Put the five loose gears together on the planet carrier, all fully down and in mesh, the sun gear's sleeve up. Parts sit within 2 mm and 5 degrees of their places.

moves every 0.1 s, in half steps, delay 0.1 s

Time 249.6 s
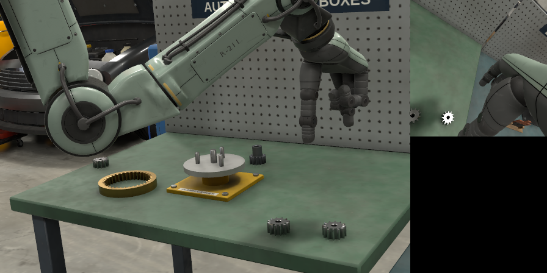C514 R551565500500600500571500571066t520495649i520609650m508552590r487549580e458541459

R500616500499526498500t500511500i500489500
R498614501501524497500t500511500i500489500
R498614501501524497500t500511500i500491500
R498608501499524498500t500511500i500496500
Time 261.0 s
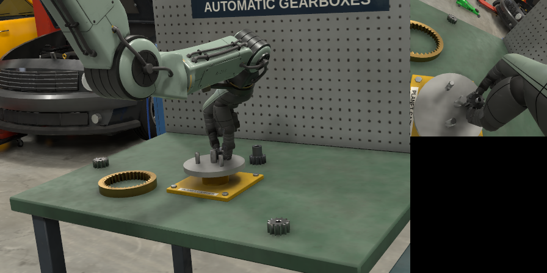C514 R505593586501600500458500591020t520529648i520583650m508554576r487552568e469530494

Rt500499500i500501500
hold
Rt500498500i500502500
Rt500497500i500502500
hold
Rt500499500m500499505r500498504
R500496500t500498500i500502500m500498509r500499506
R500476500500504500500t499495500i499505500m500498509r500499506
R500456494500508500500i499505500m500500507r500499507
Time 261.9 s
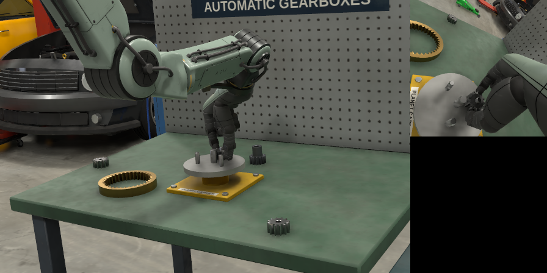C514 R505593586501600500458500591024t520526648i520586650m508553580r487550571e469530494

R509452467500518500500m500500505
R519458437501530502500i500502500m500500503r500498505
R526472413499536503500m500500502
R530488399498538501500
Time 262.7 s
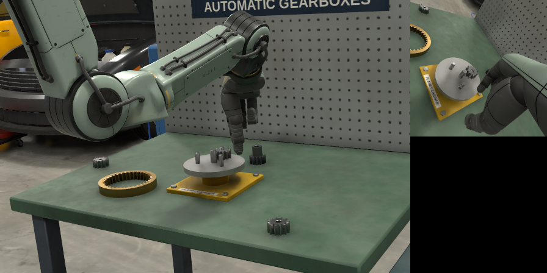C514 R514582556499600500500500600032t519521648i520592650m508552589r487548579e456541471

R531520396500538500500
R531526396500538500500
R532532398497538499500
R530536401497538499500
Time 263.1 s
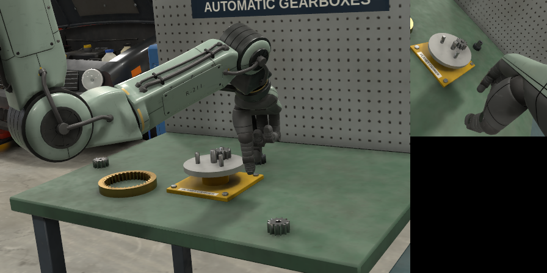C514 R521586533499600501529499596032t519521648i520592650m508552589r487548579e445543459

R528544406497538499500
R525554415497538499500
R518562442497534499500
R509564469497526499500
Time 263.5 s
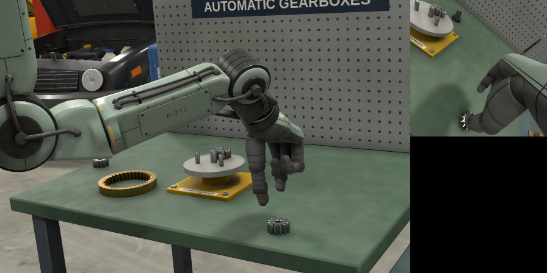C514 R527595513499600501555500583032t519521648i520592650m508552589r487548579e435544454

R503552486497516499500
R500536496
R500520500
hold
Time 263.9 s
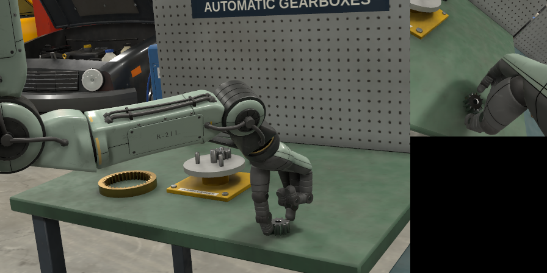C514 R528607509500600500565500576032t519521648i520592650m508552589r487548579e432543453

hold
R500500500500496500500t500501500i500499500
R500500500500494500500t500504500i500496500
Rt500508500i500492500
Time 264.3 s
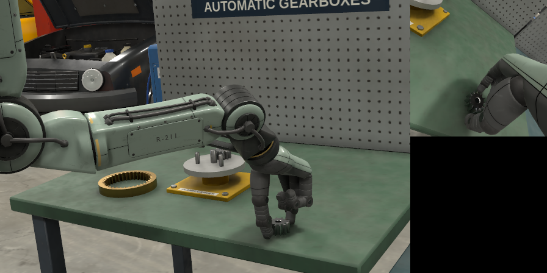C514 R528607509500600500564500577031t519521648i520592650m508552589r487548579e433543453

Rt500510500i500490500
Rt500499500i500499500
Rt500504499i500495499m500500499r500500499
Rt501509498i501490498m500500496r500500497
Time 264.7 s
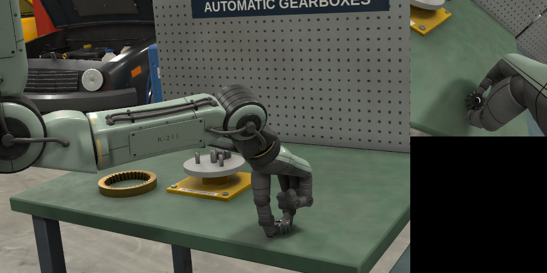C514 R528607509500600500563500577022t519527648i520585650m508552589r487548579e433543453

R499496503t501517497i502483496r500500496
R495480510t501516497i502484496m500500496
R489464521500498500500t501517496i502484496m500500496r500500497
R474456549500496500500m500500496r500500497
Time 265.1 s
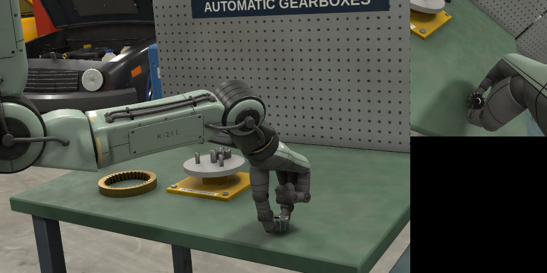C514 R527603511500600500563500578017t519530648i520581649m508552584r487548575e432543453

R460454573500496500500m500500496r500500497
R454458586m500500496r500501497
R453464589501496502500m500500496r500501497
R453466591
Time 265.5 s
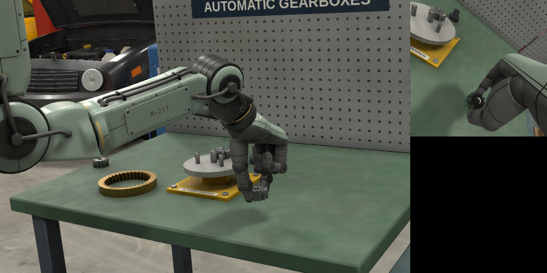C514 R519595526500600499561501579017t519531648i520582650m508552580r487549572e433543452

R453468591503496501500m500501497r500501497
R452470591502496499500
R452472591502496499500
R450474592501496502500m500501499r500502499
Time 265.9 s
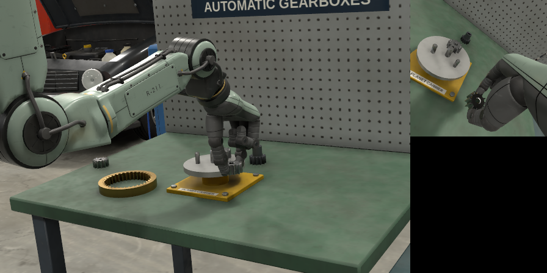C514 R508588547501600499559500581017t519531648i520582650m508553576r487550569e438544455

R450476592501496502500
R453480591503496501500
R456484586503496501500
R460492573501496502500
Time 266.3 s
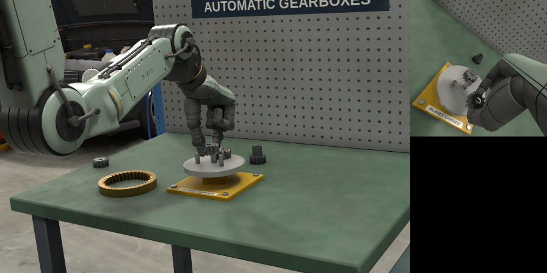C514 R498584567500600500557500582018t519531648i520582650m508554576r487552568e443543465

R466500558500496500500
R481508535
R491512516503498501500
R498510505503498501500
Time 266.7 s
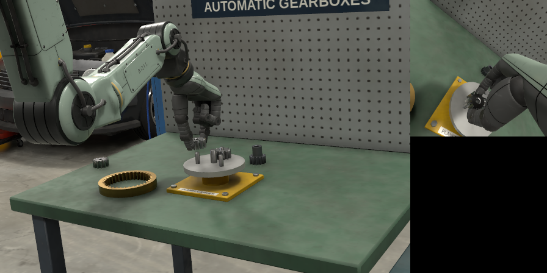C514 R491585578500600499555501584018t519531648i520582650m508554576r487552568e445542473

hold
hold
hold
R500502500500502500500
R499508498500504500500
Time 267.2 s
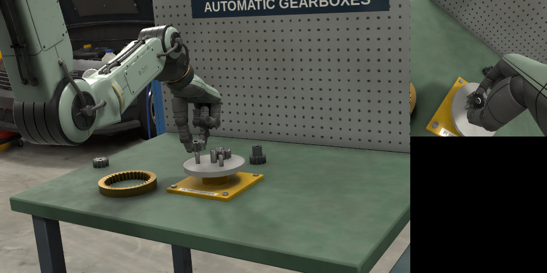C514 R491586579500600500554500584018t519531648i520582650m508554576r487552568e445542473

R497512499500504500500
R500516500
R500524500
R500528500
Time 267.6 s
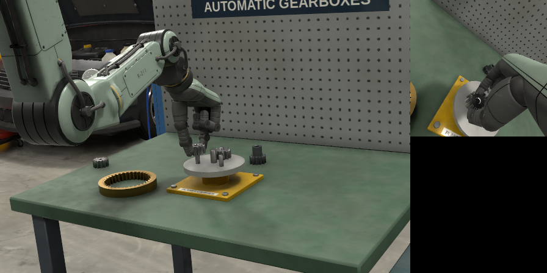C514 R491588579500600500556500583018t519531648i520582650m508554576r487552568e445542473

R500522500
R500514500
R500506500
hold
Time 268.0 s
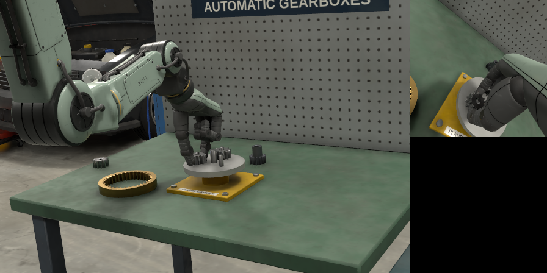C514 R491594579500600500556500583018t519531648i520581650m508554576r487552568e445542472

hold
R500502500t501508498i501492498
Rt500501500i500499500
Rt500499500i500501500
hold
Rt500499500i500501500
Rt500499500i500501500
Rt500499500i500502500
Rt500499500
R500488500t500497500i500503500
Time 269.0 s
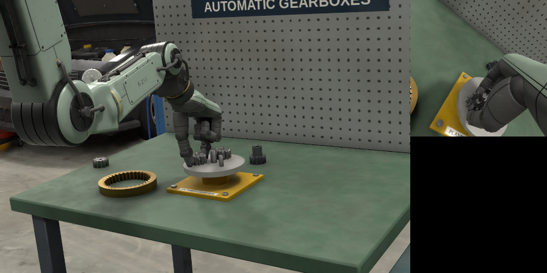C514 R491594579500600500556500583022t519528648i520584650m508554576r487552568e445542472

R500464500500498500500t500494500i499508500m500499505r500498504
R482456515500492500500t501494500i500506500m500498509r500499506
R449468541500486500500i500504500m500499510r500499506
R427486562500482500500m500500508r500499507
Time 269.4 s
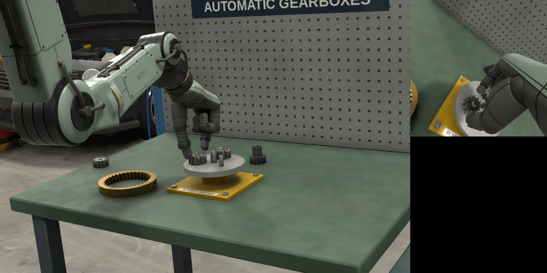C514 R490588580500600500554500584029t519523648i519591650m508553580r487550571e445542473

R418498570500480500500m500500505
R416506571500482500500m500500503r500498505
R417510568500482500500m500500502
R417514568501480502500
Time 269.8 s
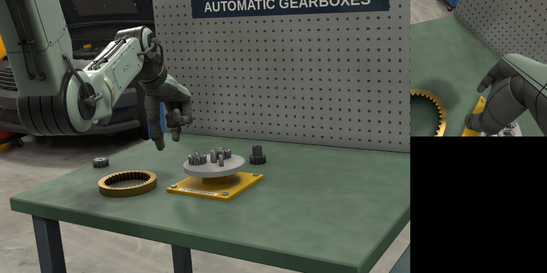C514 R470587596501600499540500592031t519521648i520591650m508552588r487549579e443539485

R417516568501480502500
R417518568503482501500
R417518568503482501500
R419520568501482502500
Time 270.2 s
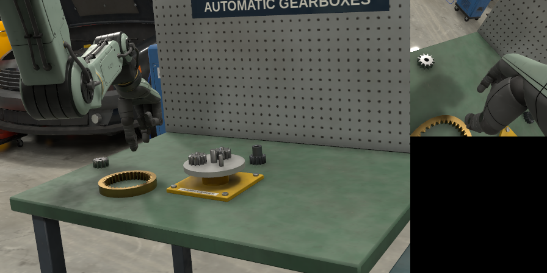C514 R454590609501600499528501596031t519521648i520591650m508553589r487548580e441536494

R419522568501482502500
R424524564503482501500
R430526559503482501500
R440532551503484501500
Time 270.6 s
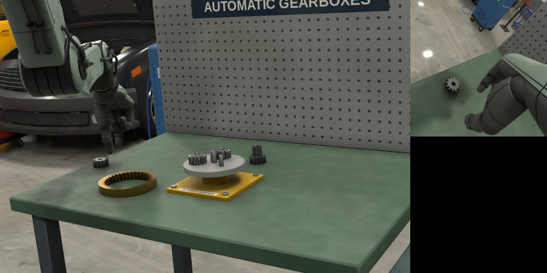C514 R436595624500600499514501599031t520521648i520591650m508553589r487548580e437528509

R458538535503486501500
R476542520503490501500
R491538510
R499528503
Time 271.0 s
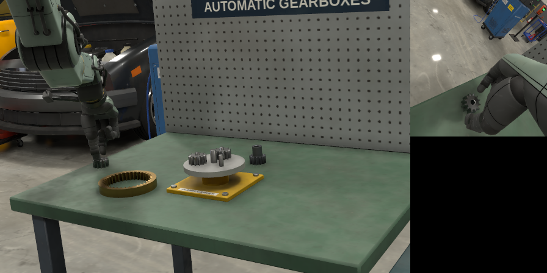C514 R425605633500600499503501600031t520521648i520591650m508553589r487548580e433518523

hold
R502502499500500500500
R502500499
hold
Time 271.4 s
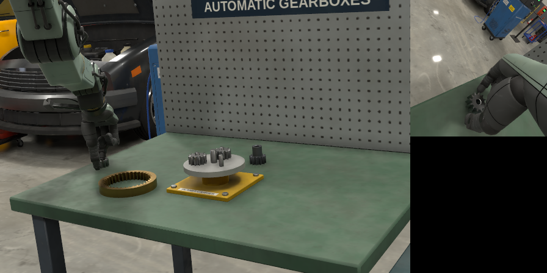C514 R425607633500600500503500600031t520521648i520591650m508553589r487548580e433517524

Rt500502500i500498500
R502500499500502500500
R504500499500504500500t500499500i500501500
Rt500502500i500498500
R500498500t500505500i500494500
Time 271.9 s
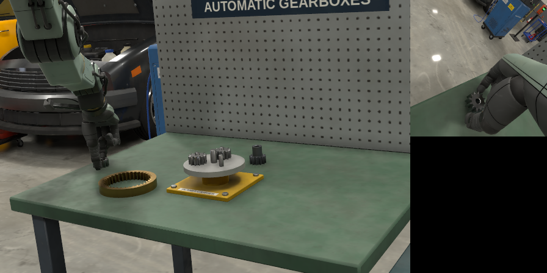C514 R426607633500600500505500600029t520523648i520590650m508553589r487548580e433517523

Rt500509500i500490500
Rt500510500i501490500
Rt500504500i500496500m500500499r500500499
Rt500509498i501491498m500500496r500500497
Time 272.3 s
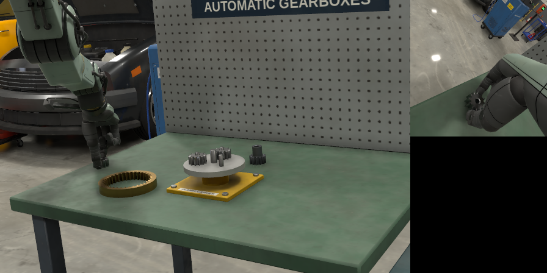C514 R426607633500600500505500600020t520529648i520583650m508553589r487548580e433517523

Rt501515496i502485496r500500496
R504496499500502500500m500500496
R510478492500504500500t501517496i502483496m500500496r500500496
R521464483500508500500m500500496
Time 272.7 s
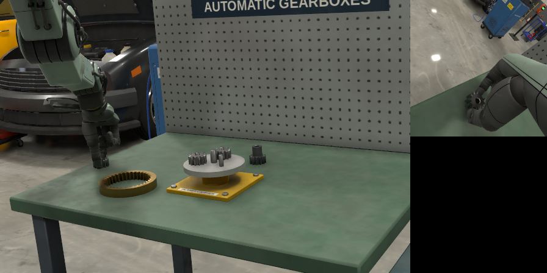C514 R426607633500600500506500600017t520531648i520582650m508553585r487548576e433517523

R537462469500510500500m500500496r500500497
R551466459500510500500m500500496r500501497
R560468451500510500500
R571468445500512500500t502517496m500500497r500501497
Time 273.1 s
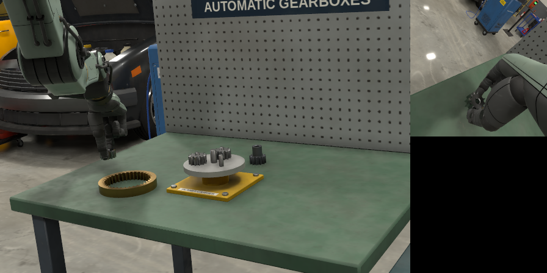C514 R433599627500600500512500599017t519531648i520581650m508553580r487549572e436526512

R580468439500512500500m500501497r500501497
R581470437500512500500
R580472435498514501500
R581474437497514499500r500502499
